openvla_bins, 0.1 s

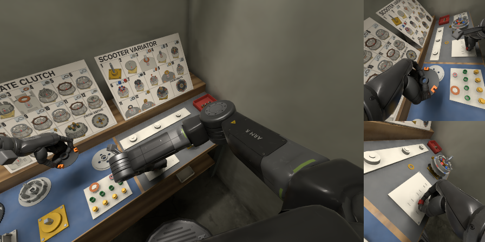R -112 188 672, 0 64 77, 63 -59 50, 3, tips 15 34 125, 16 59 127, 6 44 74, -10 40 66, -22 39 60. L -400 125 557, 21 69 70, -34 72 -61, 11, tips 17 -29 107, 17 -65 108, 6 -46 62, -10 -43 56, -22 -42 51. Base. Head -15 50. Camera 666, 0 -64 -77

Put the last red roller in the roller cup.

128 128 128 128 128 128 0 129 131 127 129 125 127 128 128 127 128 128 127 128 128 128 128 128 128 128 128 128 0 128 128 128 128 128 128 128 128 128 128 128 128 128 128 128 128 128 128 128 128
